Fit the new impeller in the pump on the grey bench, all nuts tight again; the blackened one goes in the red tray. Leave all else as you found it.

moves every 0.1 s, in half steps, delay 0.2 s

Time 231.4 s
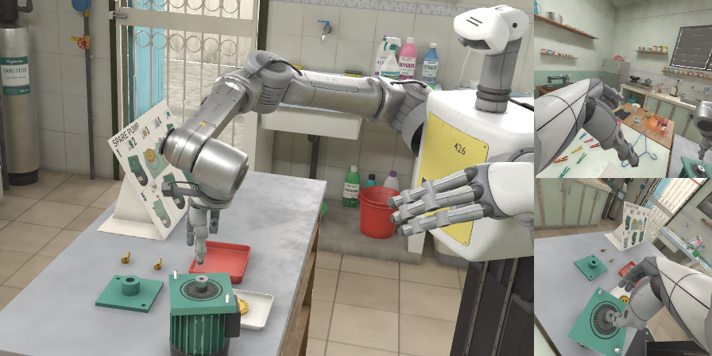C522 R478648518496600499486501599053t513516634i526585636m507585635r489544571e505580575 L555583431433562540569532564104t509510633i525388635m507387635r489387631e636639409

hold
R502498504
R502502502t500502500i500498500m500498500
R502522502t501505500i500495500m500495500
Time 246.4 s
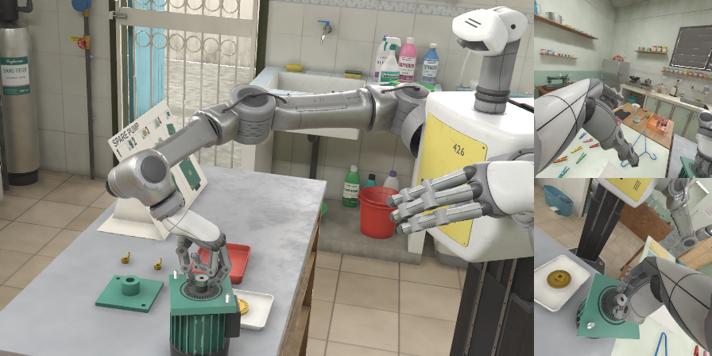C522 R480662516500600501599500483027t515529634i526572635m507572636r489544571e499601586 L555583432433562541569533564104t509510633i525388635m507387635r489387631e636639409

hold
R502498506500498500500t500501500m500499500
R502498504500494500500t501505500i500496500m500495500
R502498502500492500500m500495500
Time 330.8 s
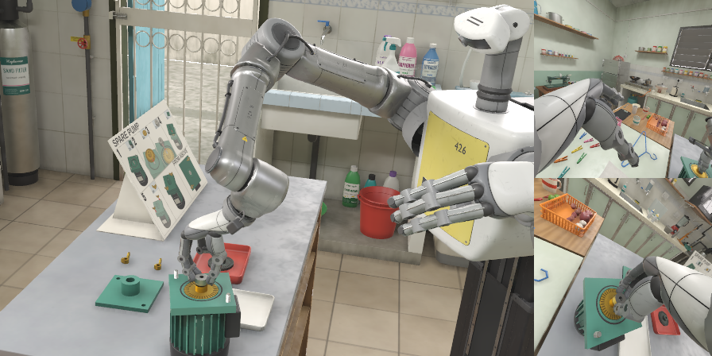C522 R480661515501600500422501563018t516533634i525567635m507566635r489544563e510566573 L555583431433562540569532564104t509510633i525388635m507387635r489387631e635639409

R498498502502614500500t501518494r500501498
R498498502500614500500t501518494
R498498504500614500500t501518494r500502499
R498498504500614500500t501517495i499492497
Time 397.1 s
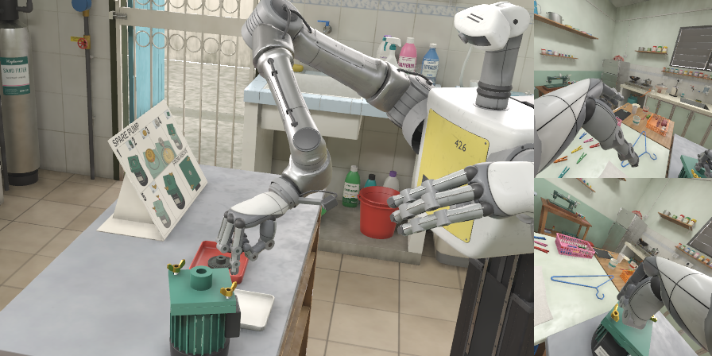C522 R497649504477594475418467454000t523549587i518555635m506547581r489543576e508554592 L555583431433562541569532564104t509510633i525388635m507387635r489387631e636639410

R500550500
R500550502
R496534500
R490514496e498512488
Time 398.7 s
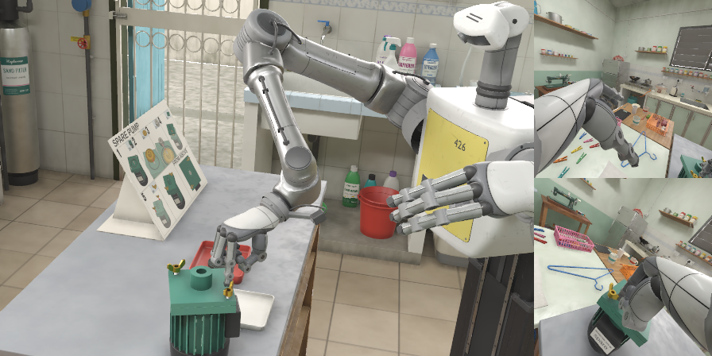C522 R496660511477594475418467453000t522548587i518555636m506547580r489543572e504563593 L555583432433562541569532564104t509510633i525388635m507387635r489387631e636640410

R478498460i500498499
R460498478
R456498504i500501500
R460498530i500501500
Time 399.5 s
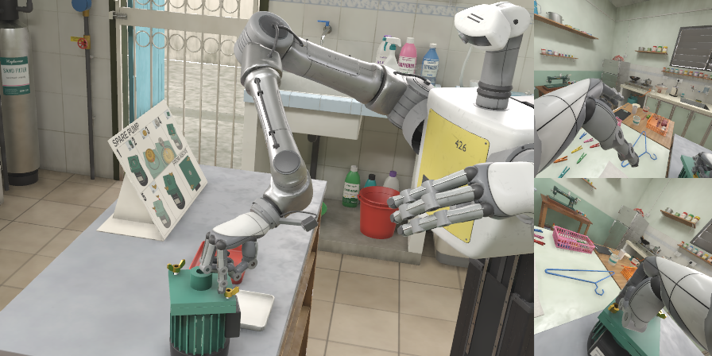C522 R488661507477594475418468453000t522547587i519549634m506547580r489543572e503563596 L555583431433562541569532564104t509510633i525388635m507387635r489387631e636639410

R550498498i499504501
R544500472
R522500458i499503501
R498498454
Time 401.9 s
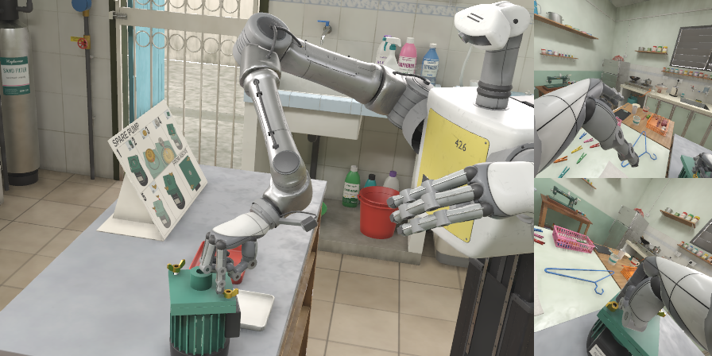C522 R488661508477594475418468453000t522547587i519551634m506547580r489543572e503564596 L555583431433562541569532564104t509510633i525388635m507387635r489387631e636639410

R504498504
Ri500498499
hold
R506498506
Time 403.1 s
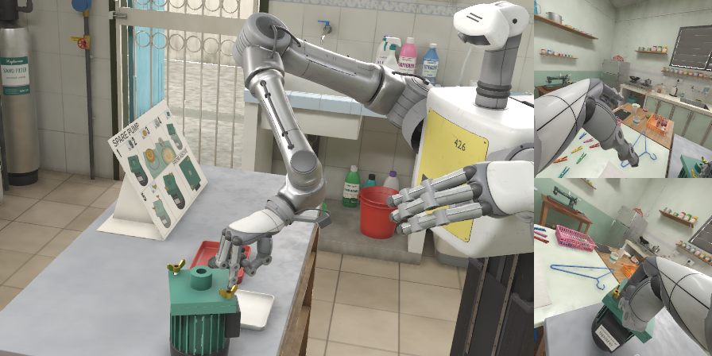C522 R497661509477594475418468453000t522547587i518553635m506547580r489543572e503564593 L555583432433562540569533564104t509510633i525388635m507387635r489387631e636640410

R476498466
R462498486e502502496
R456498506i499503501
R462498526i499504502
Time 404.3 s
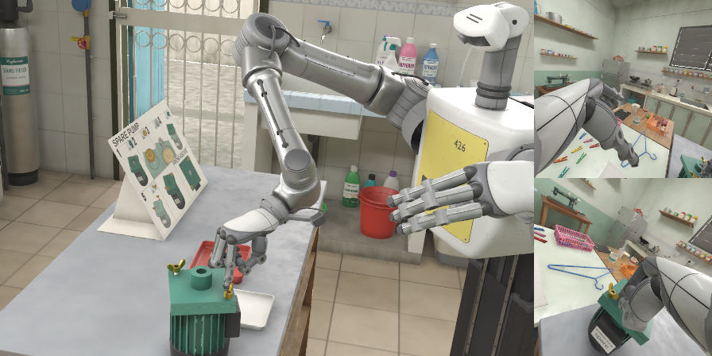C522 R495662511477594475418467453000t522547587i518556636m506547580r489543572e503565596 L555583432433562541569532564104t509510633i525388635m507387635r489387631e636640410

R504498470i501495498
R498496482
R502490498e504492492
R502472508i499502501e508474504
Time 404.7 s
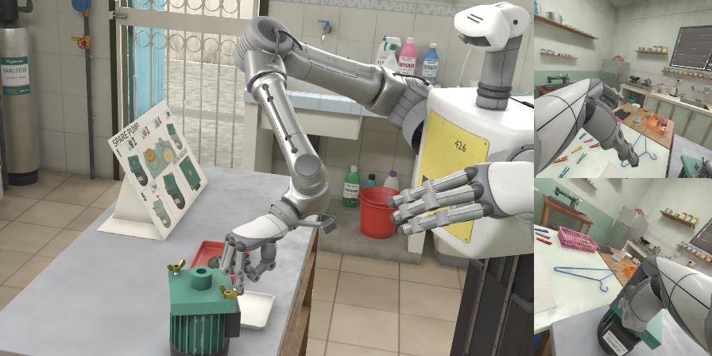C522 R498662505477594476418468453000t522547587i519548633m506547580r489543572e504565590 L555583431433562541569532564104t509510633i525388635m507387635r489387631e636640410

R500446510i499502501
R480440520500500502500i500502501
R448454540502502504500
R424474558504502502500
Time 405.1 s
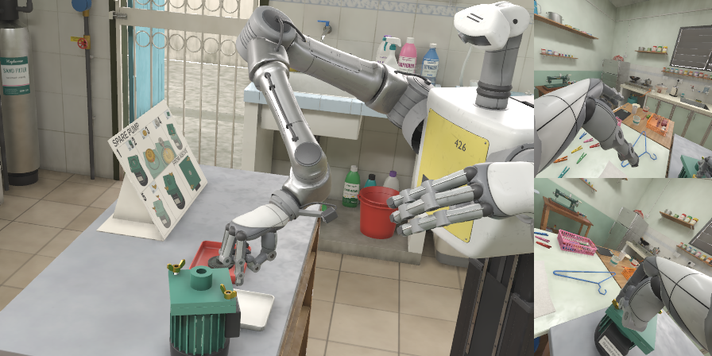C522 R496653507476594475418467453000t522547587i519551634m506547580r489543572e506558594 L555583431433562541569532564104t509510633i525388635m507387635r489387631e636640410

R414486564504500502500
R412492564504500504500
R416494564504502504500e502494556
R424494558504502504500e504494546
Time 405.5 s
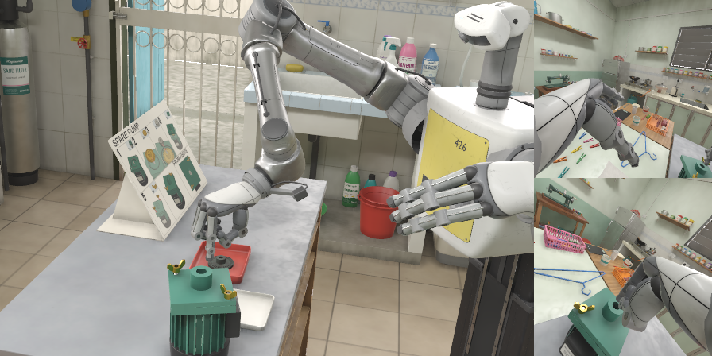C522 R479649519474594478419467452000t522547587i519552635m506547580r489543572e506555609 L554583432433562541569533564104t509510633i525388635m507387635r489387631e636640410

R438494548e504498536
R458496534502500502500
R482496518
hold
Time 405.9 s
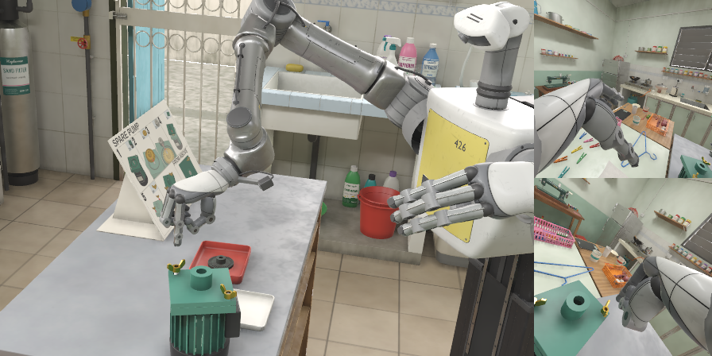C522 R465649529472594480419466452000t522547587i519552635m506547580r489543572e507554618 L555583431433562541569532564104t509510633i525388635m507387635r489387631e636640410

hold
hold
R500516502
R498534502
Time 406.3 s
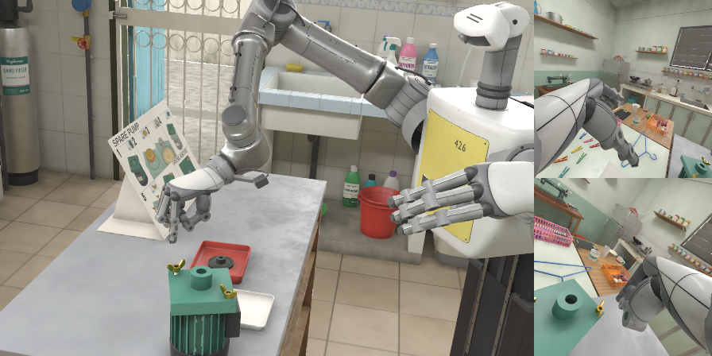C522 R464649529472594481419466452000t522547587i519552635m506547580r489543572e507554618 L555583431433562541569532564104t509510633i525388635m507387635r489387631e636640410

R498542502
R500540502
R502534502
R504526502
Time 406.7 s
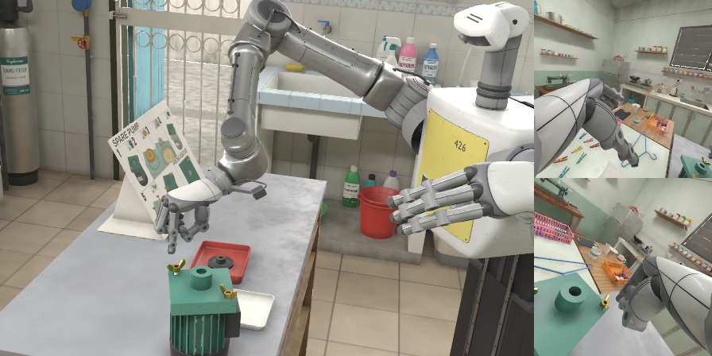C522 R464657529472594481419466452000t522547587i519552635m506547580r489543572e504560617 L554583431433562541569532564104t509510633i525388635m507387635r489387631e636640410

R510514506
R518504510
R524498508
R528498502
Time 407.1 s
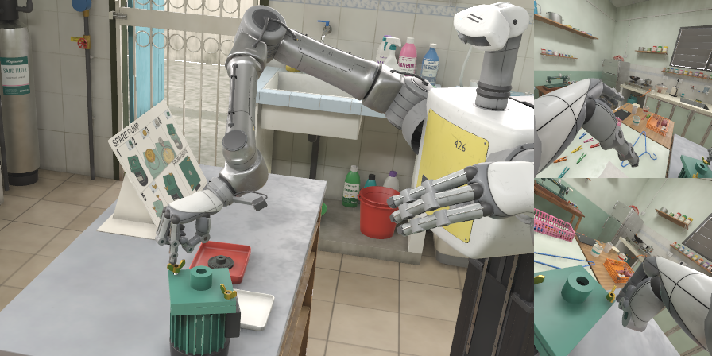C522 R465661530472594481419466452000t522547587i519552635m506547580r489543572e502563617 L555583431433562541569532564104t509510633i525388635m507387635r489387631e636640410

R530500484
R528500468e498500458
R510500456
R488498454500500500500
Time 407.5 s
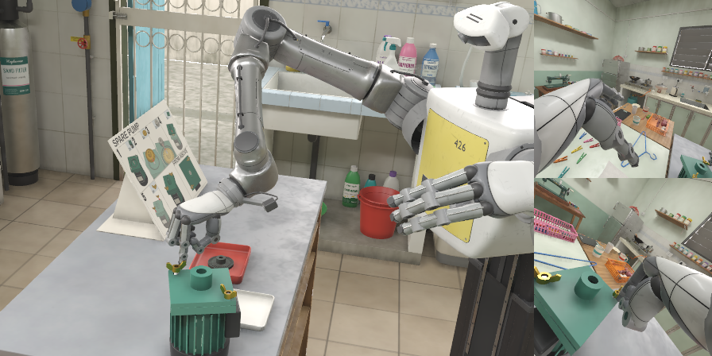C522 R471661527472594481419466452000t522547587i519552635m506547580r489543572e502563614 L555583432433562540569533564104t509510633i525388635m507387635r489387631e636640410

R468498472i499502501
R456498496
R458498524i499504501
R472498544
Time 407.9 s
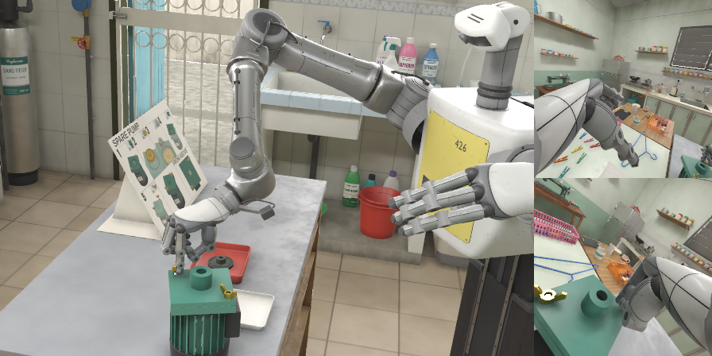C522 R466661520472594481419466452000t522547587i519549634m506547580r489543572e502564608 L555583431433562541569532564104t509510633i525388635m507387635r489387631e636640410

R496498552
R518498550i499504501
R538500530i499504501
R550500508i499505502
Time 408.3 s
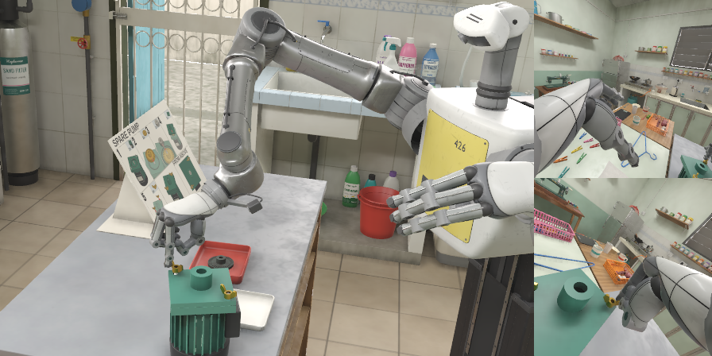C522 R463661529472594481419466452000t522547587i519551634m506547580r489543572e502564617 L555583431433562541569532564104t509510633i525388635m507387635r489387631e636640410

R546500480e498498470
R530500460e498498450
R506500452i499500500e496504450
R484498456i500499500e496510462
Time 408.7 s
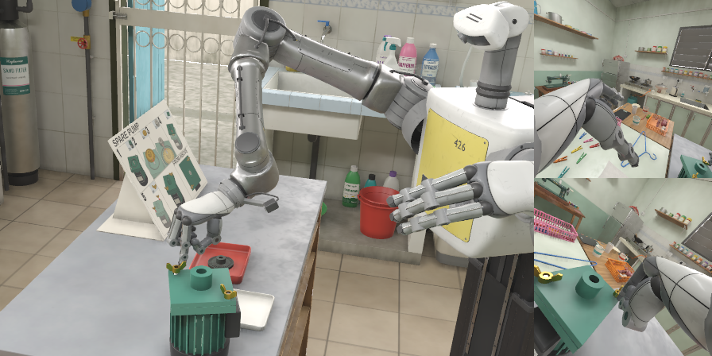C522 R471661527472594481419466452000t522547587i518554635m506547580r489543572e502564613 L555583432433562541569533564104t509510633i525388635m507387635r489387631e636640410

R462498478e498506480
R452498502
R460498528
R476498544
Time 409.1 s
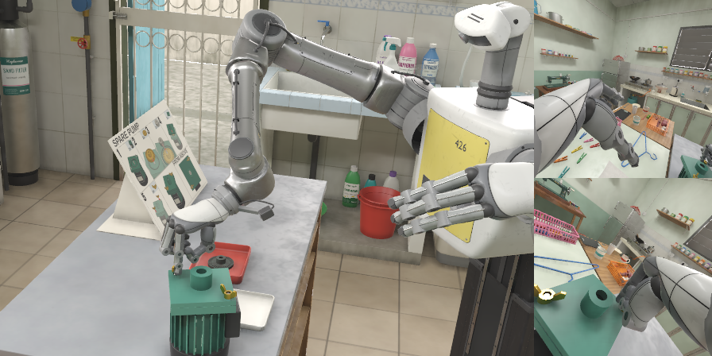C522 R465661521472594481419466452000t522547587i519550634m506547580r489543572e502564609 L555583431433562541569532564104t509510633i525388635m507387635r489387631e636640410

R500498550
R522498546
R542500526i500501500
R550500502
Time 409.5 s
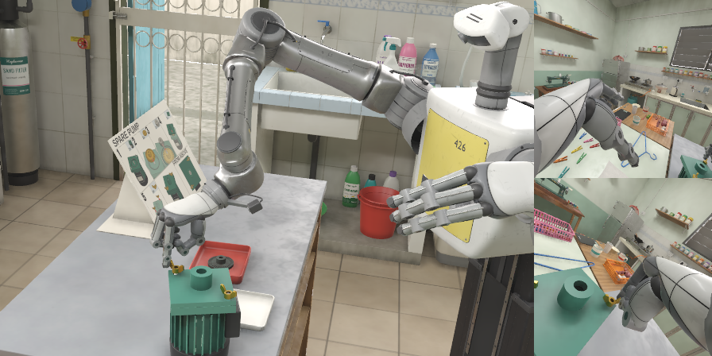C522 R464661529472594481419466452000t522547587i518556636m506547580r489543572e502564617 L555583431433562541569532564104t509510633i525388635m507387635r489387631e636640410

R542500476i500499500
R528498458i500496499
R504498450i500497499e498502448
R478500456
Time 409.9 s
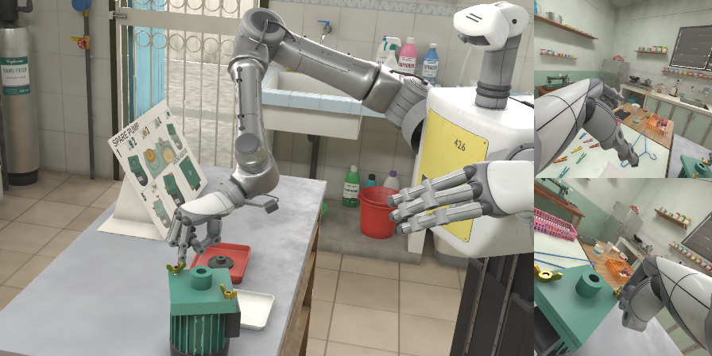C522 R471661527472594481419466453000t522547587i518555635m506547580r489543572e502565614 L555583432433562541569533564104t509510633i525388635m507387635r489387631e636640410

R460500480i500499500
R454498508
R462498534
R478498548
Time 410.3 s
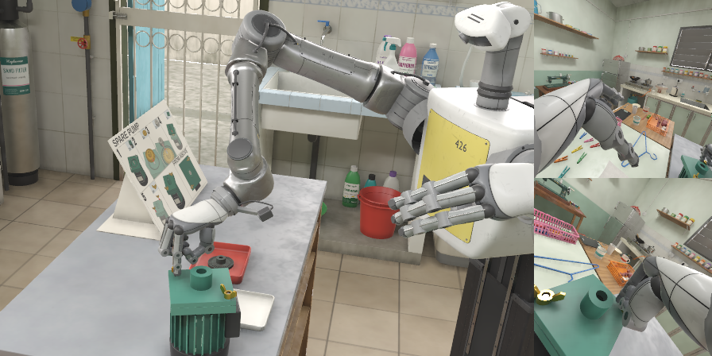C522 R465662521472594481419467452000t522547587i519549634m506547580r489543572e501565609 L555583431433562541569532565104t509510633i525388635m507387635r489387631e636640410

R504498550i499503501
R528498542
R544498520
R546498498
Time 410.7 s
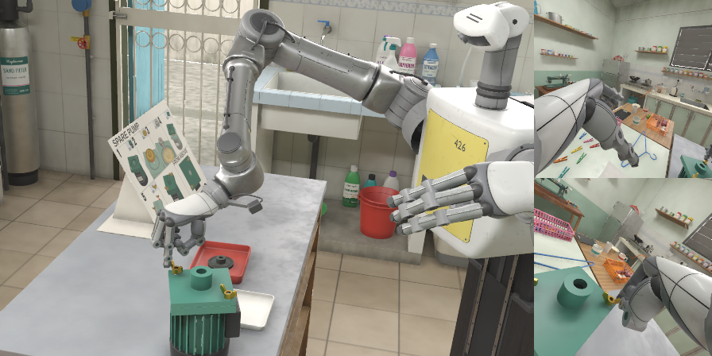C522 R464661530472594481419466452000t522547587i518554635m506547580r489543572e502565617 L555583431433562541569532564104t509510633i525388635m507387635r489387631e636640410

R534500482e498498472
R520500478i501495498
R508498486
R504498494i500497499
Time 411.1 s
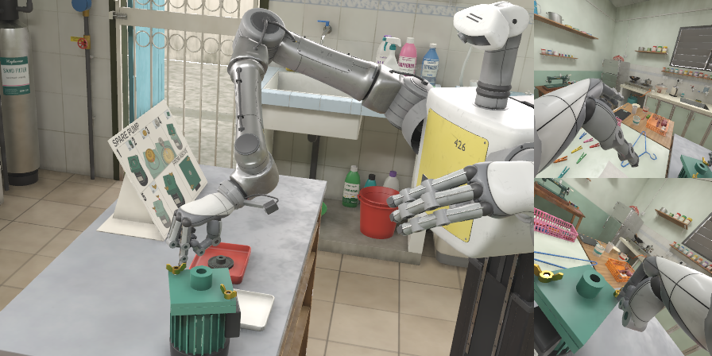C522 R471662528472594481419466452000t522547587i519552634m506547580r489543572e502565615 L555583431433562541569532564104t509510633i525388635m507387635r489387631e636640410

Ri500501501
Ri500501500
R502498500
R502498492i500501500
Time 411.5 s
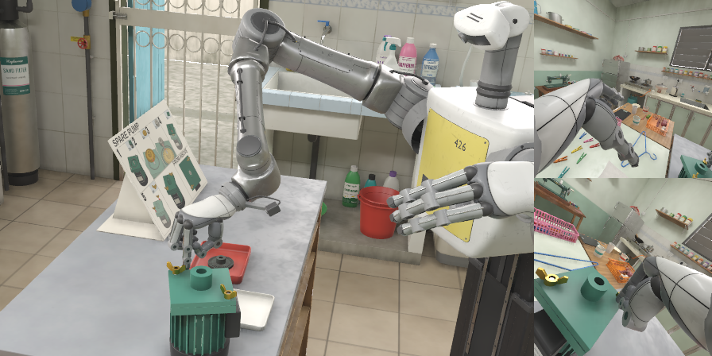C522 R471662527472594481419466452000t522547587i519549634m506547580r489543572e502565614 L555583432433562541569532564104t509510633i525388635m507387635r489387631e636640410

R502498484i500501500
R498498478i499504501
R490498478i499505502
R476498482i499506502
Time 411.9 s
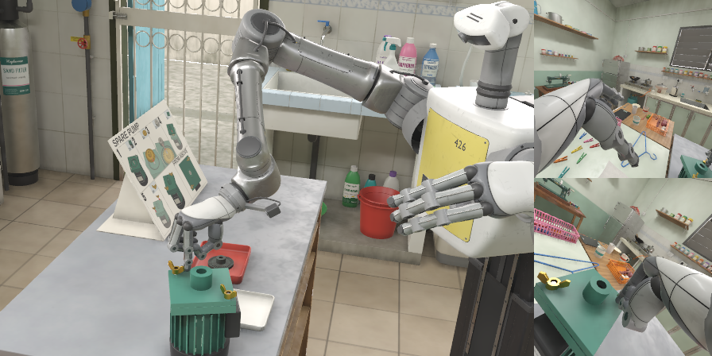C522 R471662523472594481419466452000t522547587i519547633m506547580r489543572e501565611 L555583431433562540569532564104t509510633i525388635m507387635r489387631e636640410

R464498490i499503501
R460500510i499504501
R466500530i499505501
R482500544
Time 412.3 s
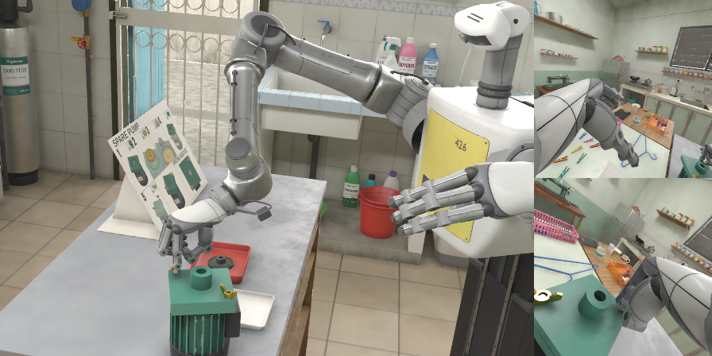C522 R464662521472594481419466452000t522547587i519548633m506547580r489543572e501566609 L555583431433562541569532564104t509510633i525388635m507387635r489387631e636640410

R500498550
R520498542i499505502
R538498530i499506502e504496518
R546498508e502496496
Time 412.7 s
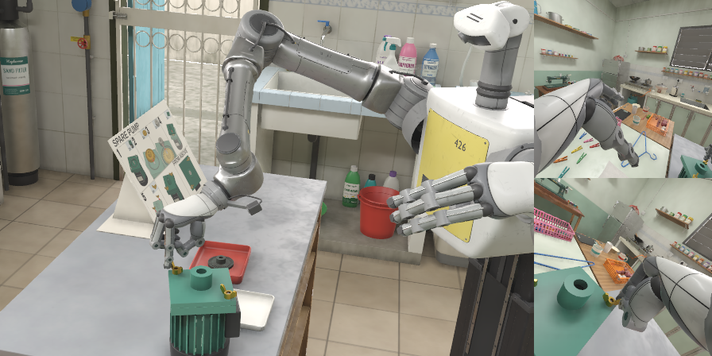C522 R463662529472594481419466452000t522547587i518552635m506547580r489543572e501566617 L555583431433562541569532564104t509510633i525388635m507387635r489387631e636640410

R544498486i499500500
R532500468i500499500
R518500456i500498500
R494500454i500498499
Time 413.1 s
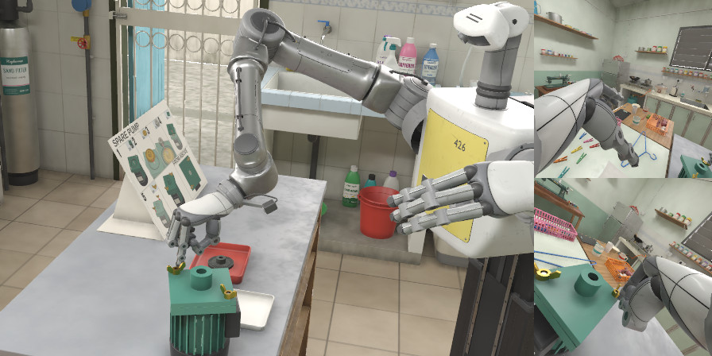C522 R471662528472594481419466453000t522547587i518556636m506547580r489543572e502565615 L555583432433562541569533564104t509510633i525388635m507387635r489387631e636640410

R474498464i500499500
R460498486i499500500
R458498508i500501500
R466498530i500499500
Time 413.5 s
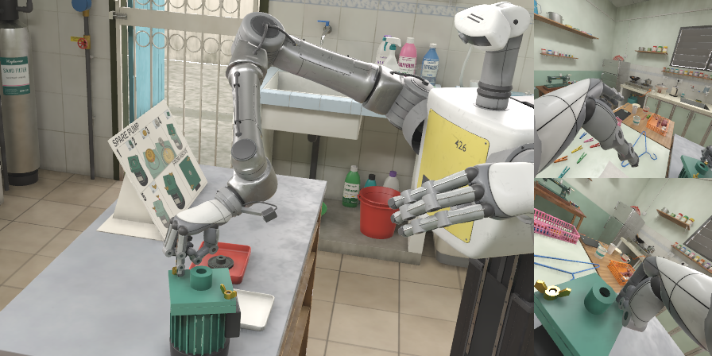C522 R467662520472594481419466452000t522547587i519550634m506547580r489543572e501566609 L555583431433562541569532564104t509510633i525388635m507387635r489387631e636640410

R480498542
R496498540
R506498530i499503501
R504494514e502492502
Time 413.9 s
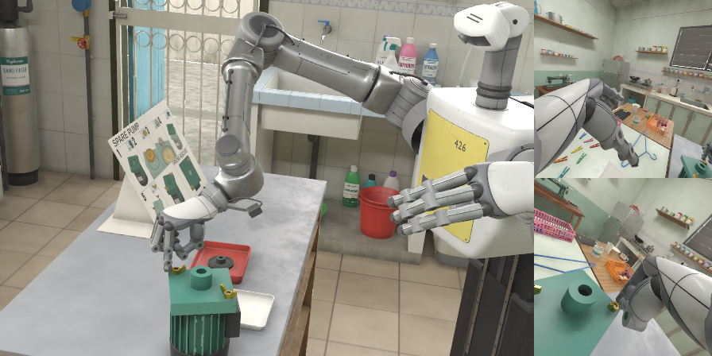C522 R462662526472594481419466452000t522547587i519551634m506547580r489543572e501566615 L555583431433562541569532564104t509510633i525388635m507387635r489387631e636640410

R500486502
R498474496
R502466500502500496500i500499500
R508462500514496482500
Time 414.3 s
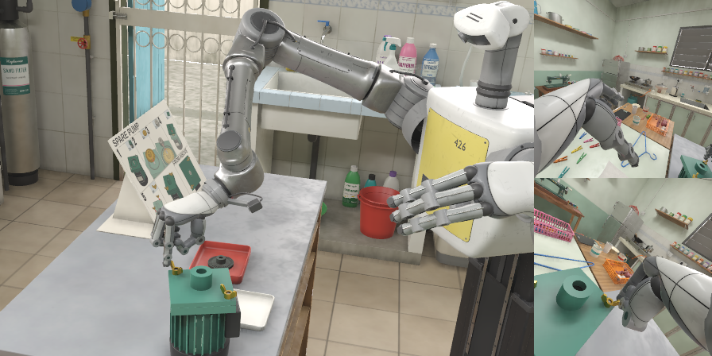C522 R462659527472594481419466452000t522547587i518553635m506547580r489543572e502564615 L555583431433562541569532564104t509510633i525388635m507387635r489387631e636640410

R512458496524494468500i500499500
R516454486526492464500e536430450
R516456482522492466500e516474478
R510472490514494478500
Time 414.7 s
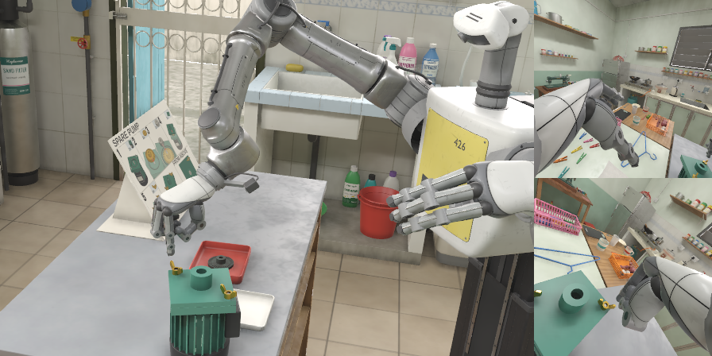C522 R465652526490599494417488446000t522547587i519551634m506547580r489543572e508549608 L555583431433562540569533564104t509510633i525388635m507387635r489387631e636640410

R504488500
R504498504500498496500
hold
hold
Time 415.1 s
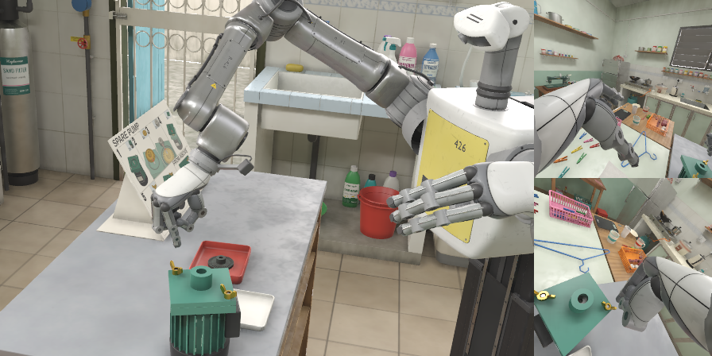C522 R466649525500600500418500443000t522547587i519550634m506547580r489543572e509549608 L554583432433562540569533564104t509510633i525388635m507387635r489387631e636639410

hold
hold
Rt500501501i500504501
Rt499500514i498517504m500501510
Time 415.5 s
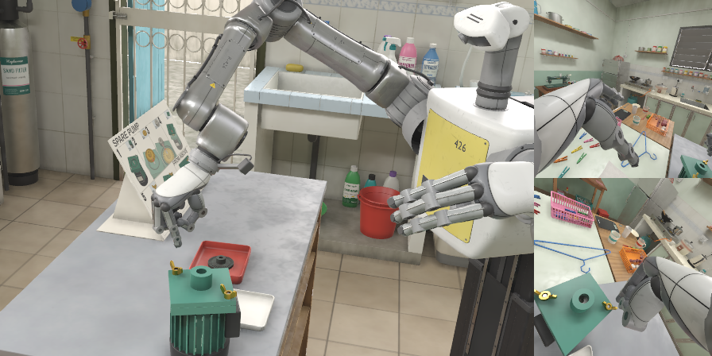C522 R467648525500600500418500443000t522547587i519550634m506547580r489543572e509549609 L555583431433562541569532564104t509510633i525388635m507387635r489387631e636640410

Rt494485538i501538505m499511532
Rt489456544i504550502m499540549
Rt489446528i506540499m501555541
Ri506528495m502547519
Rt497482498m501529503
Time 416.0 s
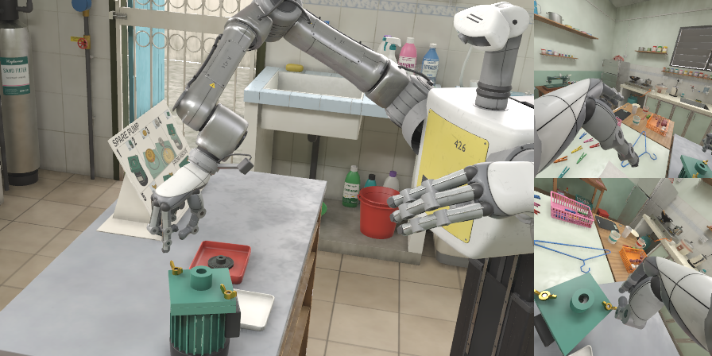C522 R467648525500600500418500443048t514519633i521593639m505572627r489543572e509549609 L555583431433562541569532564104t509510633i525388635m507387635r489387631e636640410

hold
hold
Rt500498499m500493501r500497499
Rt501506501i502493502m501493501
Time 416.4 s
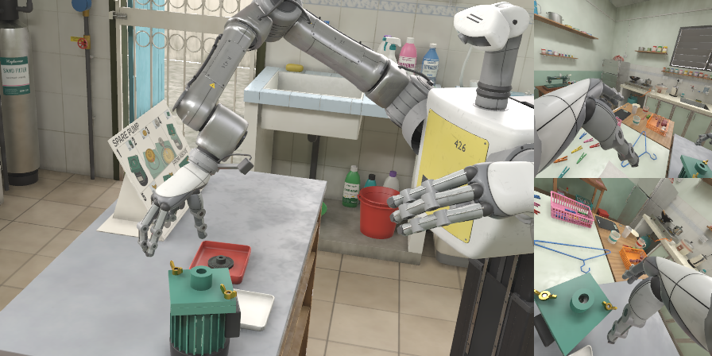C522 R467648525500600500418500443104t509491633i525612635m507612636r489543572e509549609 L555583431433562541569532564104t509510633i525388635m507387635r489387631e636640410

Rt502516503i503493502m501493500r500497499
Rt502516503i502493502m500493500r500497499
Rt502516502i500493501m500493500
Rt502514501i500493502m500493500r500498500
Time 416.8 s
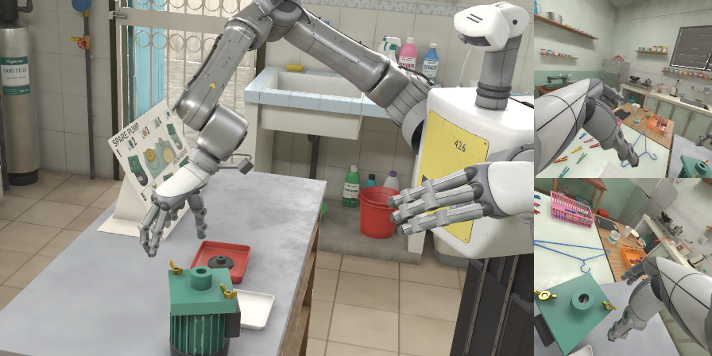C522 R467648525500600500418500443093t510497634i527607636m507605636r489540571e509549609 L555583431433562541569532564104t509510633i525388635m507387635r489387631e636640410

Rt502510500i499493501m500493500
Rt501507500i499493501m500493500r500499501
Rt501504500i499493501m500494500r500499501
Rt501504500i499493501m500494500r500499501
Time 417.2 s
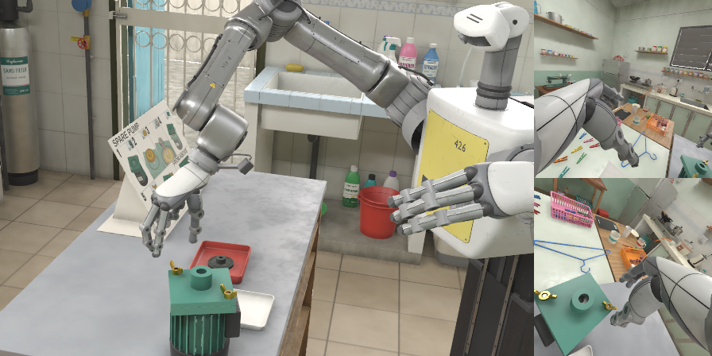C522 R467648525500600500418500443063t513517636i527597638m507594636r489537571e509549609 L555583431433562541569532564104t509510633i525388635m507387635r489387631e636640410

Rt501503499m500494500r500499501
Ri500498500m500495500
R502502502t501506498i499519496m500497499r500507499
R500522502500492500500i499516496m500495499r500508499
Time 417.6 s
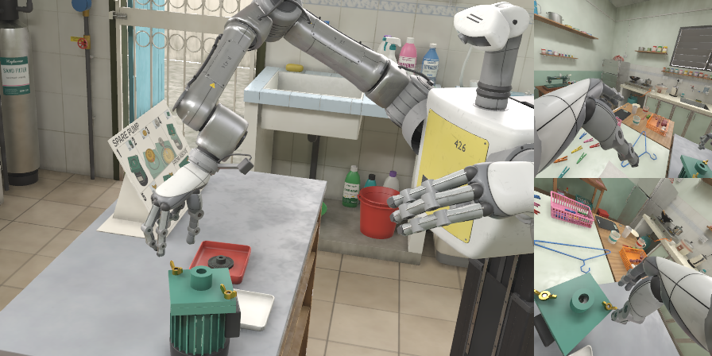C522 R467648525500600500418500443050t514522636i526589639m507587636r489536572e509549609 L555583431433562541569532564104t509510633i525388635m507387635r489387631e636640410

R500544502500484500500t501504499i499507497m500494499
R500554504500486500500i500495499m500494500
R500550504500490500500i500491500m500495500
R502538502i500491500m500495500
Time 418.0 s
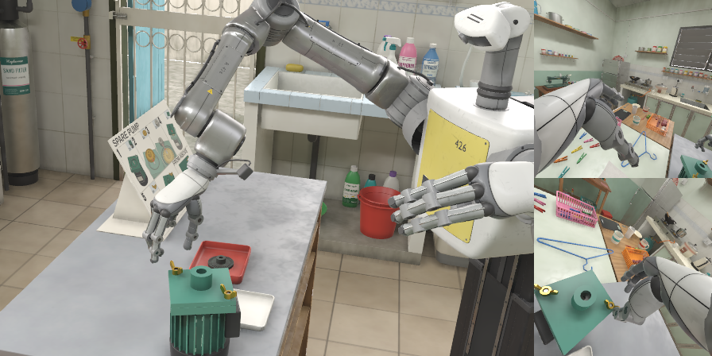C522 R466655525500600500422500438048t515527634i525602636m507580635r489544571e506555609 L555583431433562541569532564104t509510633i525388635m507387635r489387631e636640410

R504528502i500490500m500496500e494514484
R504514502t500498500i500490500
Ri500489500
Ri500489500
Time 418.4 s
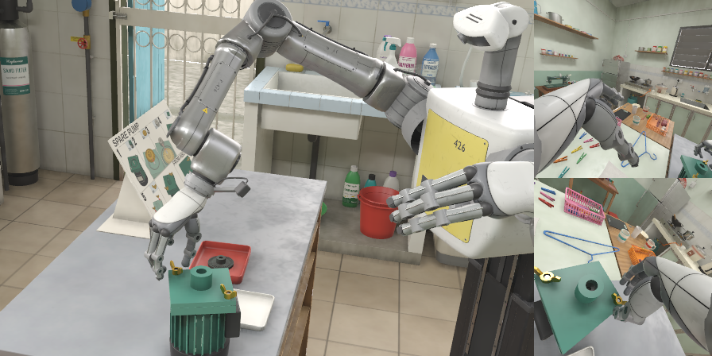C522 R466663525500600501424501435039t515527634i525590636m507574635r489544571e505558606 L555583431433562541569532564104t509510633i525388635m507387635r489387631e636640410

Rt500498500i500490500
Ri500495500
Rt500501500m500499500
Rt500507499i500498499m500496499r500500499
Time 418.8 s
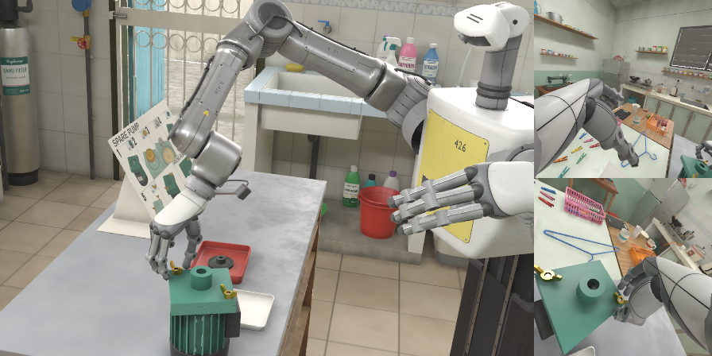C522 R466663525500600501424501435033t515526634i525576636m507574635r489544571e505558606 L555583431433562541569532564104t509510633i525388635m507387635r489387631e636640410

R502500504t501512498i500494499m500494498r500500497
Rt501513497i499493498m499493498r500500497
Rt500503499i500497499m500498499r500500497
Rt498491502i501500500m500506502r500500503
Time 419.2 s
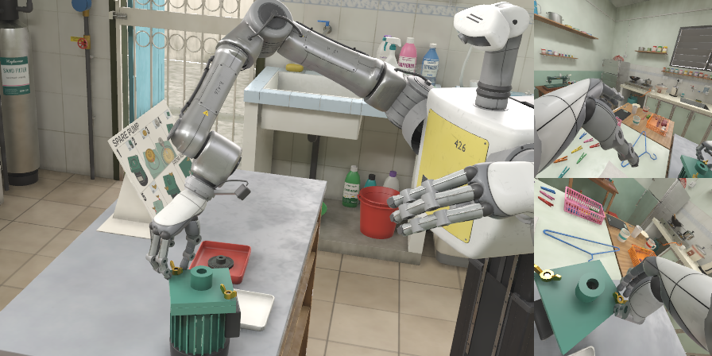C522 R466663525500600501424501435019t516536632i525573635m507568634r489544569e505558606 L555583431433562541569532564104t509510633i525388635m507387635r489387631e636640410

Rt498490503
Rt499494501i500502500m500498501
hold
R502500502m500495500
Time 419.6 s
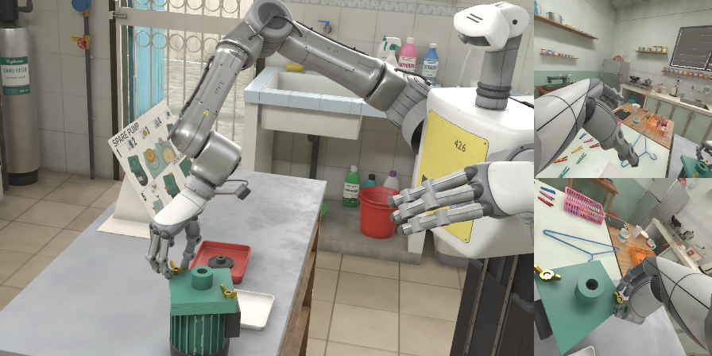C522 R466663525500600501424501435028t515529634i526575635m507572636r489544571e505558606 L555583431433562541569532564104t509510633i525388635m507387635r489387631e636640410

Rm500495500
Rt500499500i500501500m500495500
Rm500498500
Rt500507499i500497500m500496498r500500499
Rt501515497i499493499m500493496r500500497
Rt502520495i499490498m499490495
